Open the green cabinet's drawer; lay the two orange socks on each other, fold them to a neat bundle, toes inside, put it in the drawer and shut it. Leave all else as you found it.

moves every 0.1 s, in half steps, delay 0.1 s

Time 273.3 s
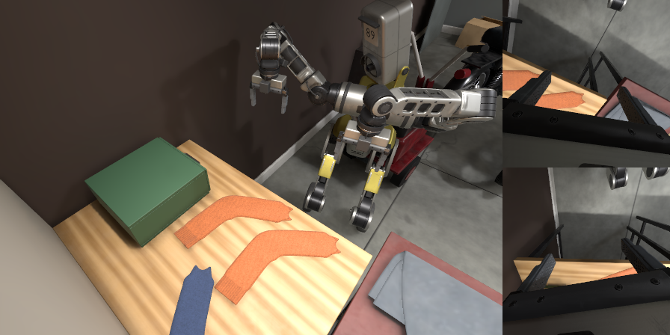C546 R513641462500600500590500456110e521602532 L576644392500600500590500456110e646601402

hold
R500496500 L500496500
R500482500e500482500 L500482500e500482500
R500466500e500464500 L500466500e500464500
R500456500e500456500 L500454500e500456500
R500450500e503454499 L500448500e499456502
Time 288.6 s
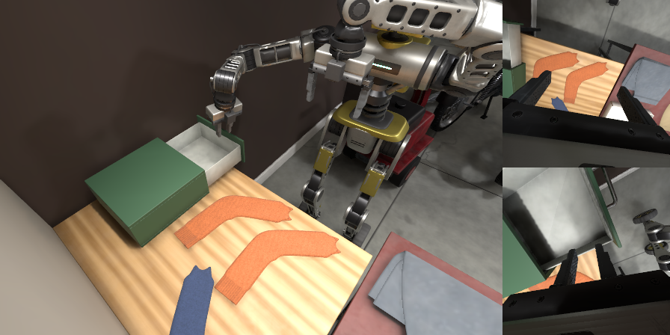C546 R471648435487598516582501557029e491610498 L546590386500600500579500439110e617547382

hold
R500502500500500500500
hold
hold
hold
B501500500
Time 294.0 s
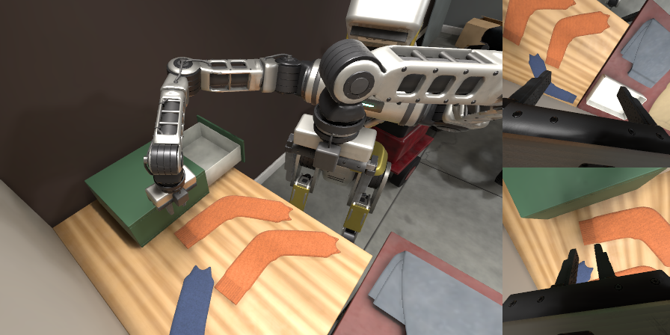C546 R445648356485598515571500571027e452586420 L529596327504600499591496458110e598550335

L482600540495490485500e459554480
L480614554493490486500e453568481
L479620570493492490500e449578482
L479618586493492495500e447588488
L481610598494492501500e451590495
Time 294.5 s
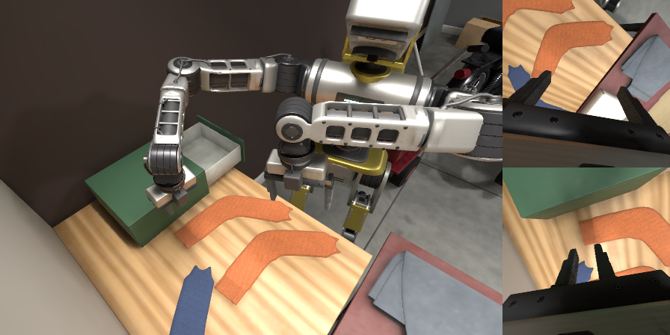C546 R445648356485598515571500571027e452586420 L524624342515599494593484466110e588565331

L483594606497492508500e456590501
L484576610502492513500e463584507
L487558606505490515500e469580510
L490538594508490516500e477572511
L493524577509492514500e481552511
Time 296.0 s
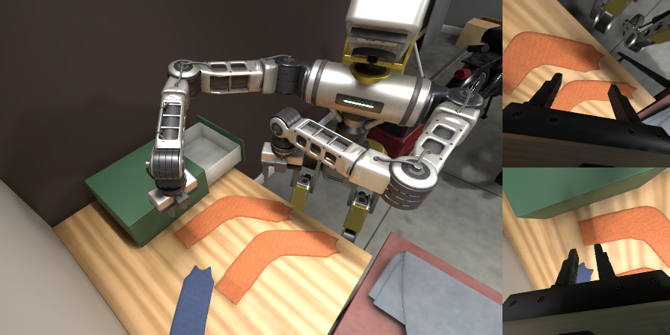C546 R445656356485598515571500571027e452589419 L518656381500600500597500478052e573601334

R497610499e502536481 L502610499497500499478
R500614500e506542479 L500614500500500500500e499528507
R500608500e507546479 L500608500e504562513
R500594500e509540478 L499592498
R502578499 L501578502
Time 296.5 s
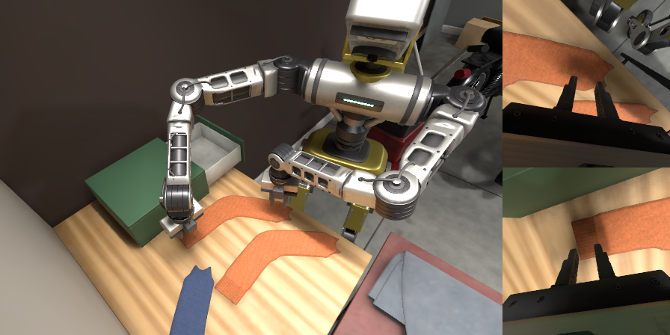C546 R445683356485598515571500571027e453598414 L519684381501600500597499478030e573612336

R500554500 L500554500
R500532500 L500532500
R501520502 L502518499
hold
hold
R503512505501498497490 L496512500502500499490
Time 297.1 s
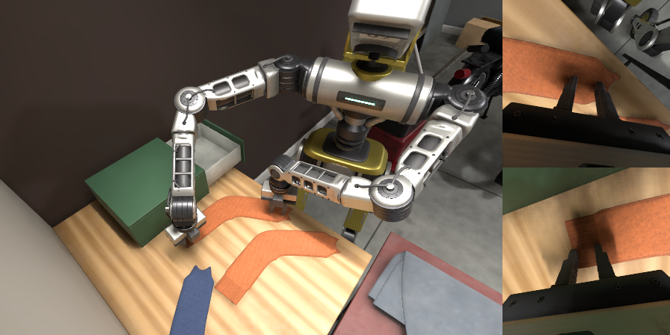C546 R445691355485598514571501571027e455604411 L518692381500600499597500477030e574619339

R507506510501498497490 L490506503502500499490
R511504513502500499490 L487504502499500498490
R508504512502500499491 L487504502500500500490
R504504509502500499491 L494504501500500500495
R503504505502500499491 L496504502500500500495
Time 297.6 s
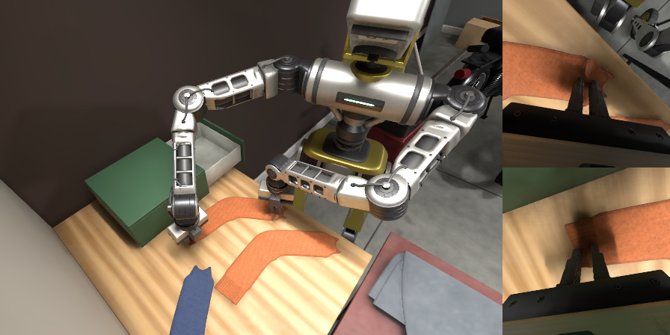C546 R447691357485598514570501571018e454603413 L516692382500600500597500477010e572619340

R501504502502500499495
L500504500
hold
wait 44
R501502502 L500502500
R508486498 L506484499500498500500
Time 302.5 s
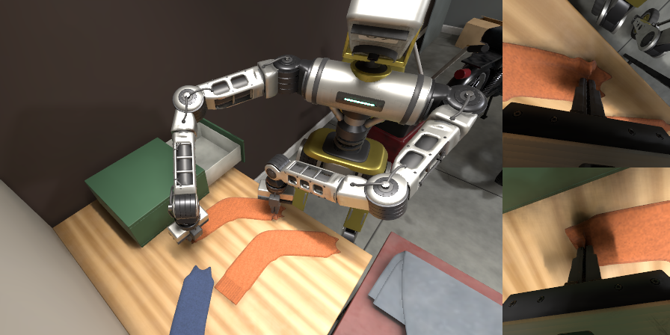C546 R447691357485598515570500571002e454603413 L516692382500600499597500477002e572619340

R517464494499498498500 L512464497
R525442488498496496500 L516442497500496500500
R532430484498496496500 L522430496
R538432482496496497500e497466499 L528430493502494499500
R545440478496494497500 L532438493502492499500
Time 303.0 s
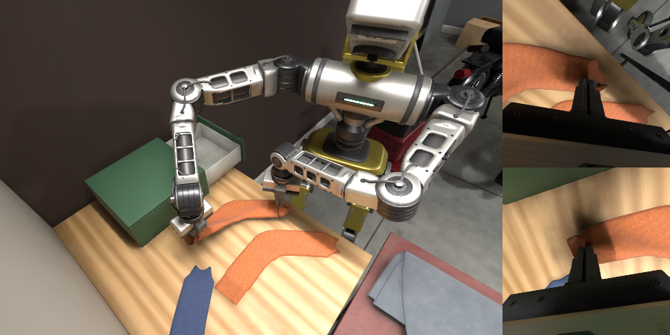C546 R453678354487598512568500573002e453599414 L520678381500600499598500480002e574613336

R556452473498492496500 L540450492499492498500
R562462468497492495500 L547462491499492498500
R565472464495490494500 L548474490500492500500
R562480468496490495500 L547480491500492500500
R549486474497492495500 L539486492499494498500
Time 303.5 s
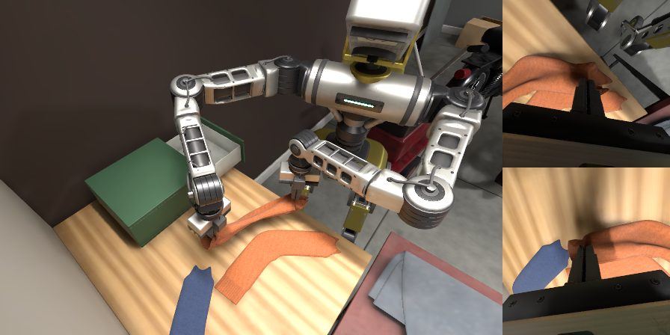C546 R469667346490599508562500578002e455593409 L532667378500600500599500488002e582607328

R535490481498496496500 L527490496499496498500
R517496489499498498500 L513494498500496500500
hold
R500500500
hold
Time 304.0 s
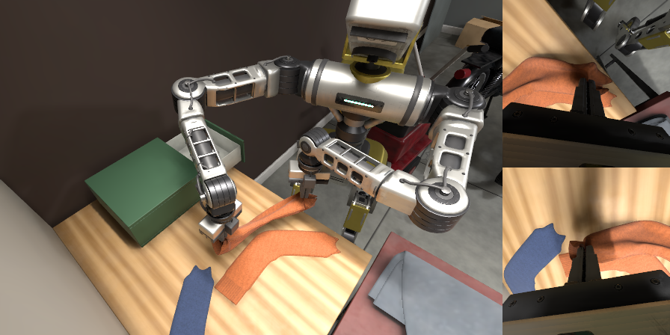C546 R476665343492599507560500580002e457593405 L537665377500600499600500491002e586605325

hold
hold
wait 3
R501502497 L503502496
R506510484496500497500 L507510483
R514518469494500492500e509504482 L514518469
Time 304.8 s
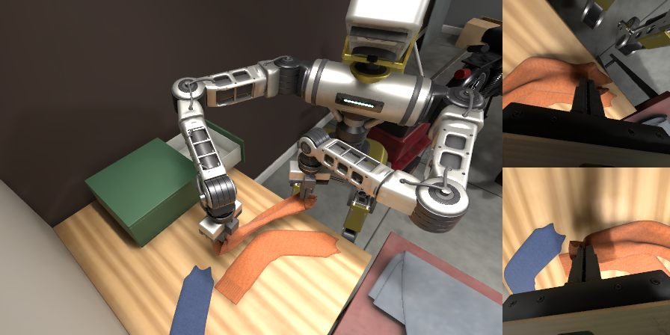C546 R476666341493600506560500580002e457594404 L538666376500600499600500491002e588606324

R520526455493500490500 L520526455
R523532447491500491500 L523534447
R524540448494500492500 L522540449
R522542454 L522542454
R519544457497498499500 L519542457
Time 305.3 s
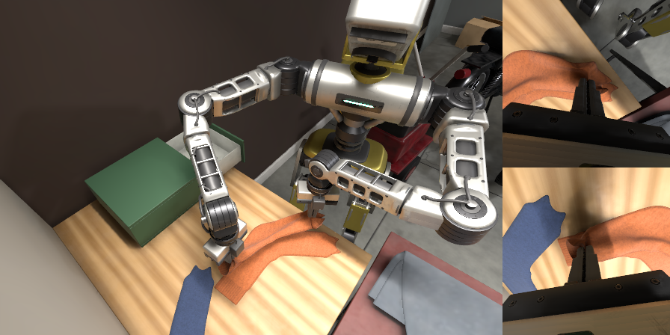C546 R482674329500600501560499580002e461598397 L543674364500600500600500491002e597608320

R518544460 L517544458
R515542466 L514542464
R512538470 L513540472
R510536475 L511538477
R510534480 L508534480
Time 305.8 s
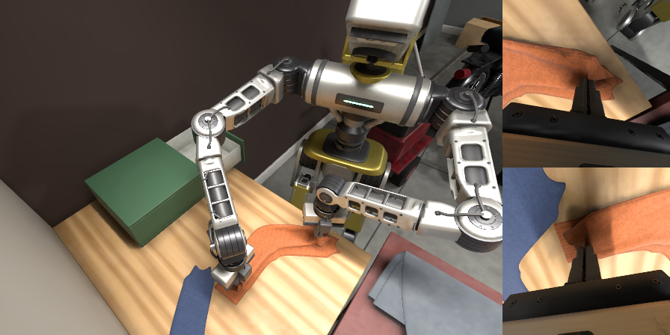C546 R486686319500600500560500580002e470606387 L547686354500600500600500491002e606613318

R506528484 L507526483
R504520489500500500512 L505518488500500500513
R501510493 L506510495
R497504493500500500521 L508504498500500500514
R493504490 L513504498
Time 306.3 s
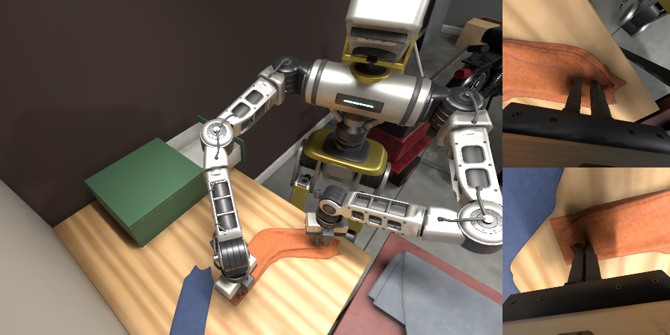C546 R487691316500600500560500580002e475611383 L549691351500600499600500491024e610615318

R490504489500500500526 L515504499500500500506
L511502499
R497498499 L506498499
R499478498e496480500 L502478499
R497452499500500500515 L503452501500500500514
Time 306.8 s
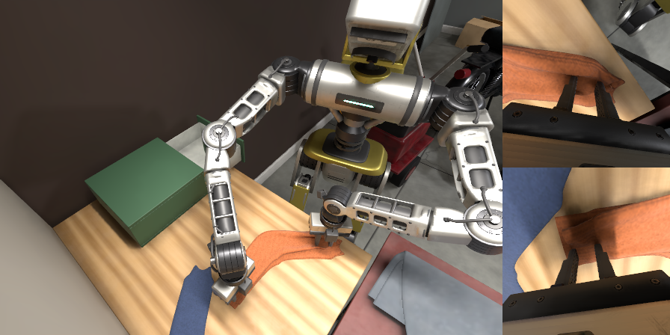C546 R486691314500600500560499580028e477611381 L552691351500600499600500491030e612615317

R487428504505500497500 L510430502501500506500
R475420512512500492513 L514422502502500513512
R473432513513500489500 L517432503501500515500
R477452513511500490500 L515452504503500514500
R486476509506500495500 L509476500502500508500
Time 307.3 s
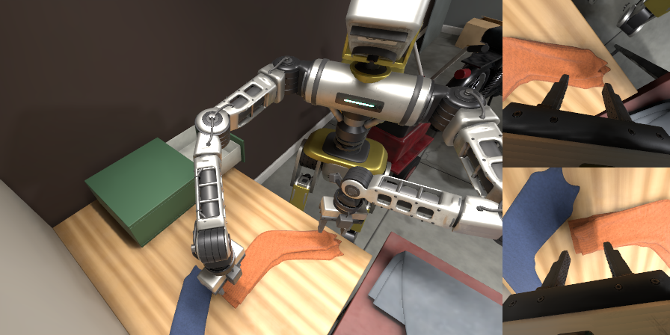C546 R481672316506600508559490580056e473603383 L555672351490600500599510491056e620606315

L502492499
R500500500
hold
R499502498 L500504500
R500520496 L504522498
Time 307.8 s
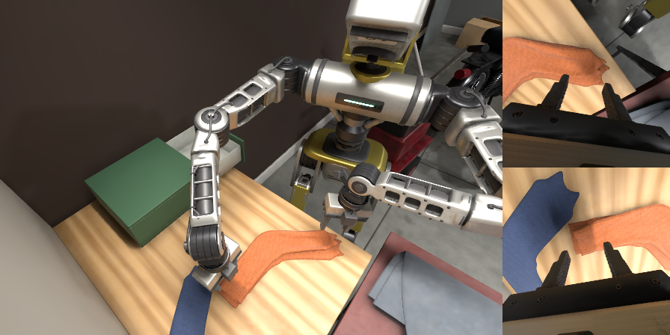C546 R480670317507599509559488580056e473602383 L556670351488599500599512491056e623605314

R500542491 L508540494
R499560489 L511558490
R498568487 L512568492
R498562492 L508562494
R500550496 L505550496
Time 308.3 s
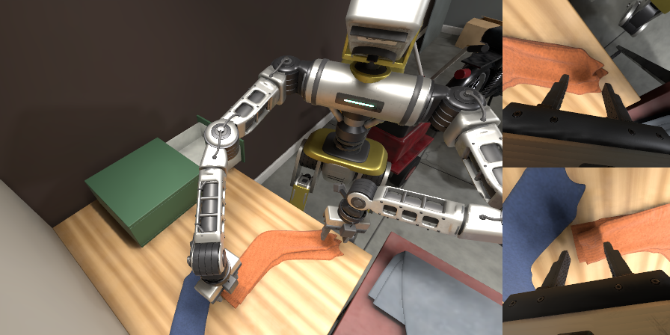C546 R479686315508599510559488580056e480611378 L558686349488599501599512491056e626613316

R501536497 L502536499
R500526500501500502496 L500524500500500500496
R500514500 L498514501
R502506504500500500479 L496506500500500500490
R507506510e487492506 L489506501500500500490
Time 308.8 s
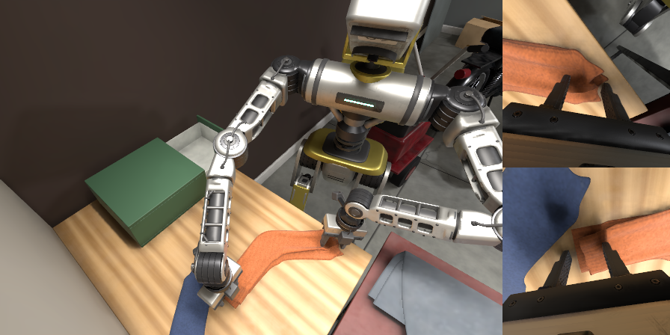C546 R480691314507599510559488580038e484614377 L558692349488599501599512491042e626616317

R510506515502500499482 L483506502501500502490
R513506518 L479506502501500502490
R512504516500500500491 L479504502500500500490
R510502515500500500491 L480504501498500501490
R507504514502500499495 L485502501498500501490
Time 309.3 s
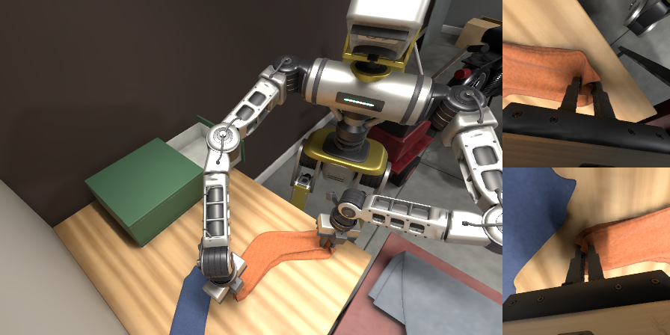C546 R483691318507599509559488580007e478612381 L553692350488599501599512491023e621616317

R507504510 L491502500500500500490
L496502500500500500494
R499504503500502500500 L498502501500500500494
hold
hold
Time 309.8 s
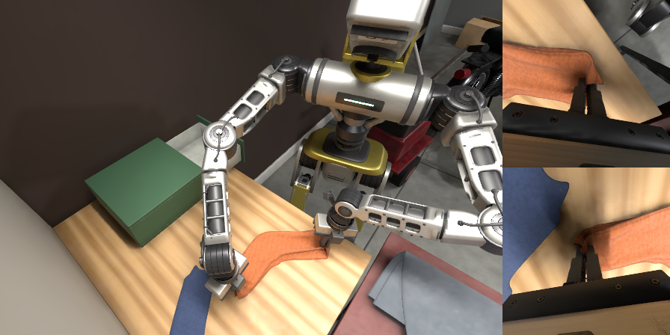C546 R483691319507599510560488579004e477612382 L552692350488599500599512491005e620617317

hold
R501502502504500498500 L488482499501496502500
R501502502505500497500 L476460496501492502500
R500502500505500496500 L464440495501490502500
R500500500506500495500 L454432493501486502500
R500500500506500495500 L439442489501482502500
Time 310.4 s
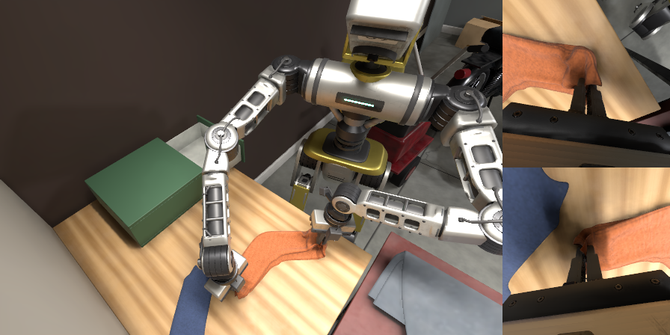C546 R483691319509599512559485579004e478613381 L547684349487599500599513496005e617613316

R500500500505500496500 L425458488499478503500
R500498500505500497500 L413476486500474504500
R500498500505500497500 L409490486500472504500
L411502486498472505500
R500502500502500499500 L416512487498474505500
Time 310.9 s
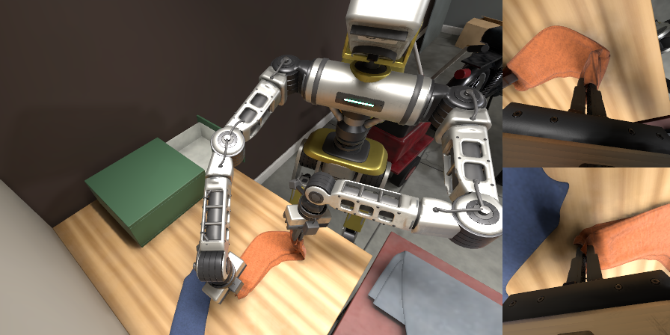C546 R483691319513598517558478578004e483614378 L526674346485599497597516518005e600610319

L432528488498478505500
R500500500 L449542491498484505500
L461550492497488504500
L469550495499490503500
L476544496499492503500
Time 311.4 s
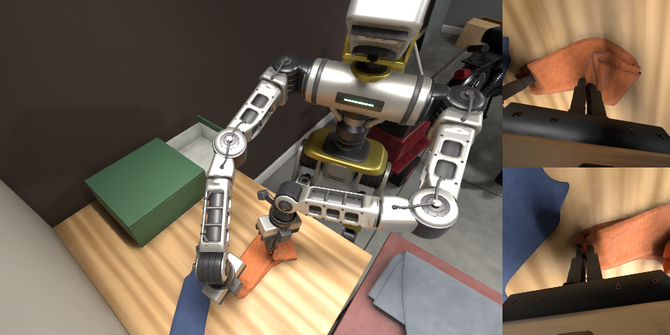C546 R483691319513597518558478578004e484614377 L509682343482598492591519536005e587615327

L483534497499494503509
L488516499498498505500
L495504498496500506515
L491500495496500506500
L484500490497500508508
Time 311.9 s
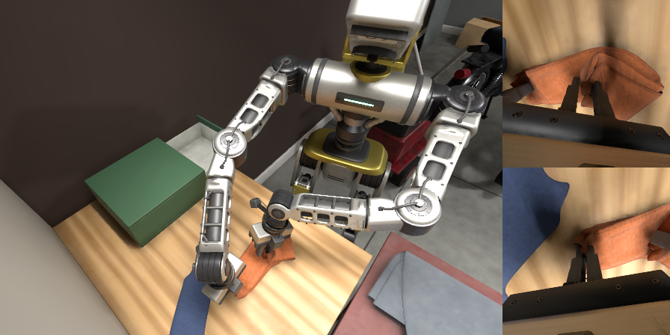C546 R483691319513597518558478578004e484614377 L504689342478597490589524539022e584619330

L479498488497500508500
L480492490496500506500
L485460492496500506500
L497428493499500503500
L532418493502500495500
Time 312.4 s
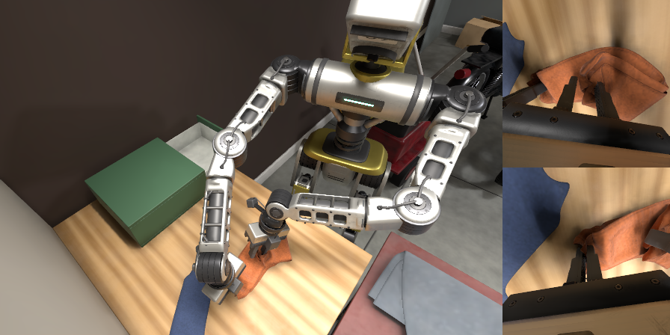C546 R483691319513597518558478578004e484614377 L500682340473595488587530539030e584615329

L568426494506500486500
L590442492510500480500
L603458492510500475500
L606466493510500475500
L598466492511500477500
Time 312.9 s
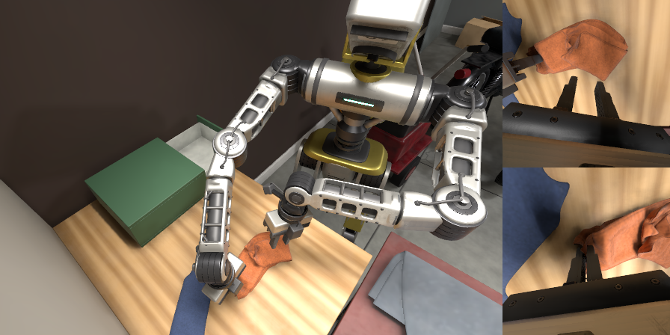C546 R483691319513597518558478578004e484614377 L521666338488599494591513540030e598606319

L581474494509500482500
L558482496506500486500
L531490500
hold
L502500499
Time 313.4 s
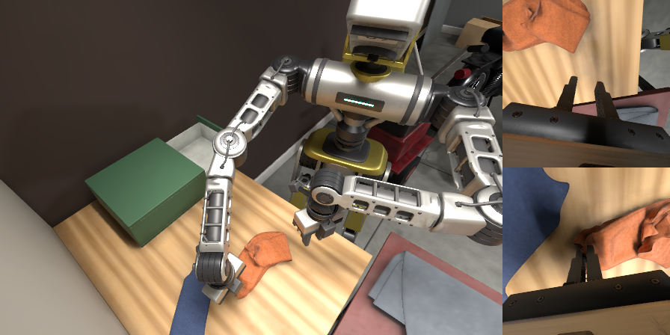C546 R483691319513597518558478578004e484614377 L537660337500600500591500541030e606603316

hold
hold
hold
R508482507500504500500 L521492497500500500512
R516462514500506500500 L545482492500500500532
R524444522500508500500 L564474489
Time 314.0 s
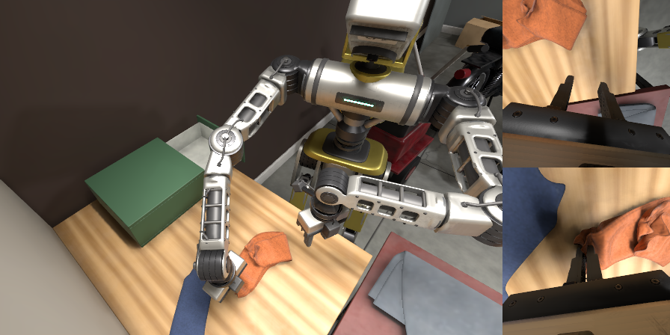C546 R485687321513598517560478577004e479611380 L542658336500600500591500541062e611602315

R534436528502512499500 L576470487500500500520
R543442539502518499500e453458536 L580466486
R552454548500522500500e458464536 L580466486500500500518
R562472554500524500500e462478541 L578468487
R567484556499524498500e470486535 L572470487501500497510
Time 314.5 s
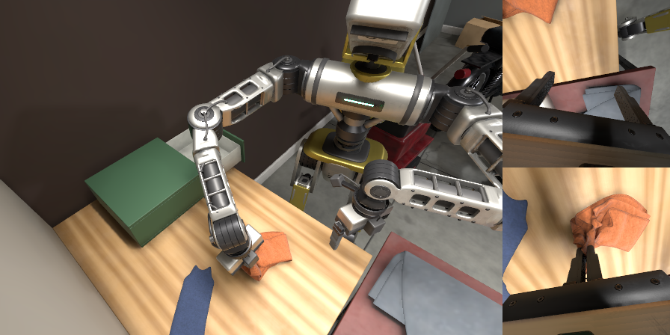C546 R498673332515598514573480566004e466602390 L563649332499600499591501541100e633597314

R566498557502524499500e478494528 L557476490
R558504552502524499500e485498520 L541482493
R550524544502522499500 L522492496
R542538535500516500500
R531544527500512500500 L500502500500500500500
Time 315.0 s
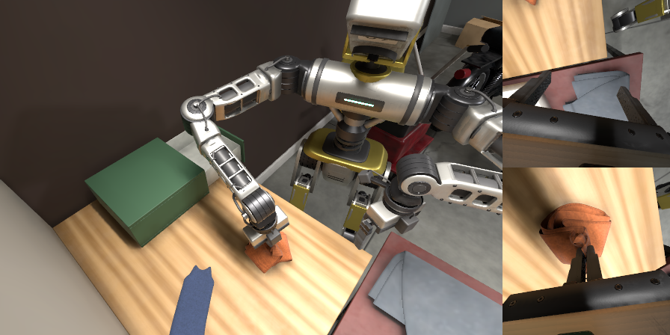C546 R512676344518598511584479551004e463602395 L573645331500600500591500541110e643595316

R523544520500510500500
R519538515500508500500 L500500500
R512530512500506500510
R505516506
R504504505500500500516
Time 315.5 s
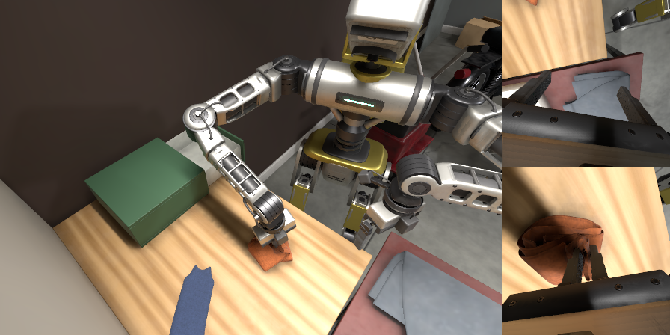C546 R517686349518598509587479544014e463607396 L573645331500600500591500541110e643595316

R520498508
R537498517
R546498522e507496488
R547492524
R542466522
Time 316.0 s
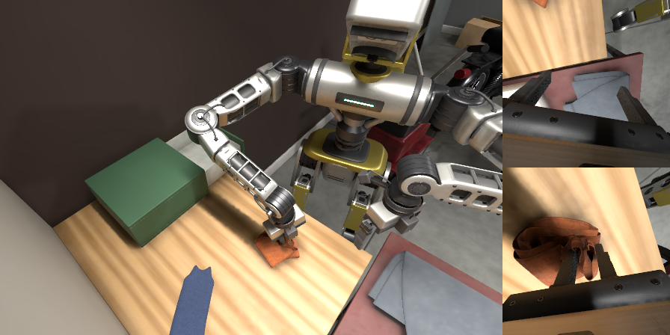C546 R526686353518598509587480544030e465608394 L573645331500600500591500541110e643595316

R536438518500496500510
R512428507498478501500
R489432496497456504513
R475452490496444506500
R472472487495440507513e506472490
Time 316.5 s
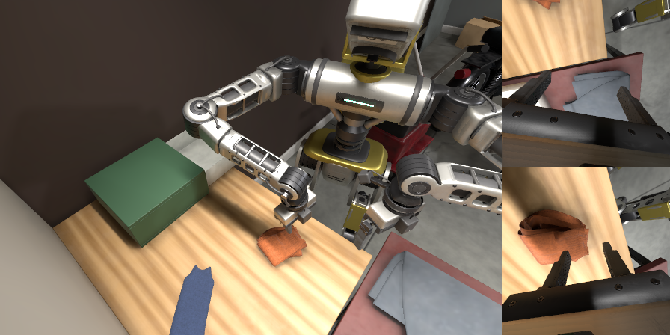C546 R529670355514598511575483564053e465600392 L573645331500600500591500541110e643595316

R472484487494438505500e501476497
R470488488493438503512
R470490488493438503500
R470490488493438503513
R470490488492436502500
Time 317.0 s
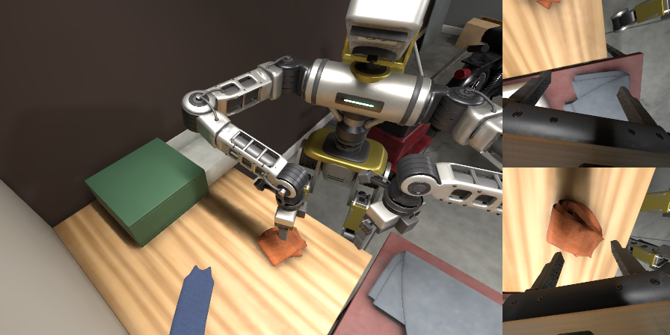C546 R521666352503600509527490596091e465595391 L573645331500600500591500541110e643595316

R472490487491436500512
R472490487491440500500e488486517
R472490489491444500506e490486516
R478492491493452499500
R484494494495466498500
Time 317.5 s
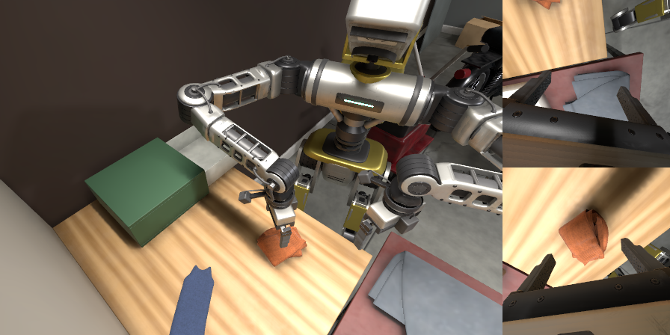C546 R513663349499600502471498596109e462592395 L573645330500600500591500541110e643595316

R492498497497482499500
hold
hold
R510520502
R520544504
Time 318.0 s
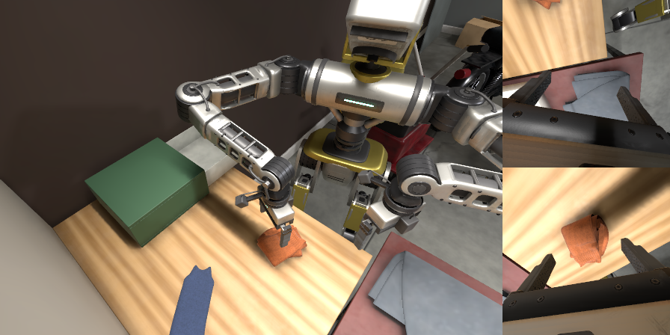C546 R512664348500600500459500591109e461593397 L573645331500600500591500541110e643595316

R524562504
R527572505
R521572503
R512568503e514532487
R505560502e511526490
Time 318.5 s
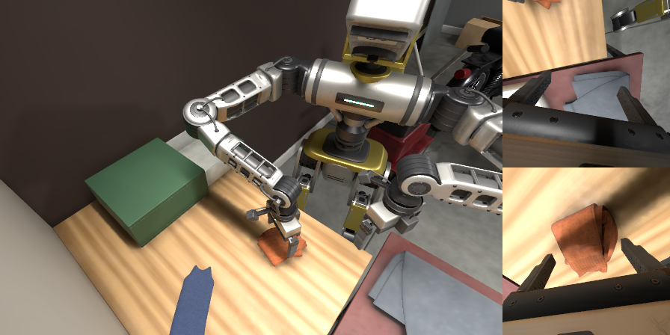C546 R518681349500600500459500591109e464601392 L573645330500600500591500541110e643595316

R501550502
R498538501
R500528500500500500460
R500516500
R500506500500500500460
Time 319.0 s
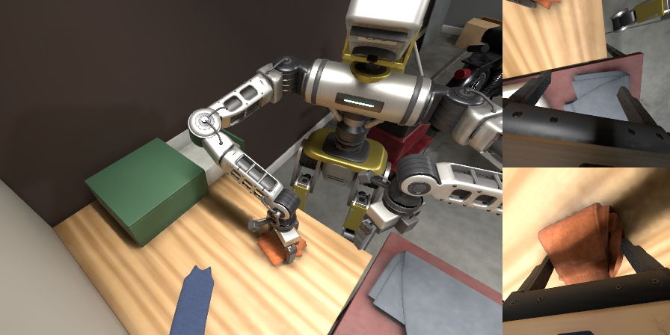C546 R518692350500600500459499591092e467608391 L573645331500600500591500541110e643595316

R499502498499500498490
R499500498499500498490
R499500498500500500490
R500502500500500500490
R500502500497500499490
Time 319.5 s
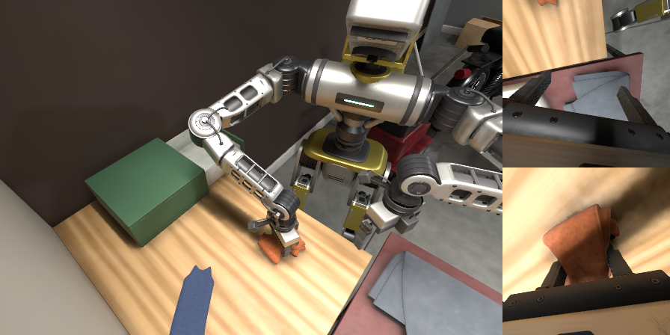C546 R518692349500600501459499591048e467608391 L573645331500600500591500541110e643595316

R500502500497500499490
R500502500500500500490
R500502500500500500490
R500502500500500500490
R500502500500500500490
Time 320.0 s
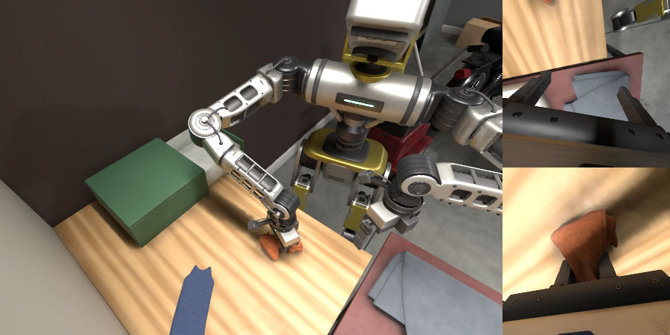C546 R518692349500600500459500591029e467608391 L573645331500600500591500541110e643595316

R500502500500500500490
R500502500500500500490
R500502500500500500490
R500502500500500500492
R500502500500500500492
